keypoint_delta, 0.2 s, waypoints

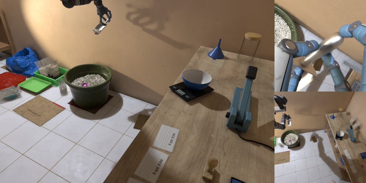R -254 547 1902, 32 87 38, 80 -4 -59, 13, tips 0 -15 146, 50 0 146, 0 14 146, -49 0 146. Base. Camera 1410, 2 57 82, 100 -4 0

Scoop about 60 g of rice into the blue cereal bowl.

R542488493507503487485505501t502521488i461500489m500469477r534500489 B500500500
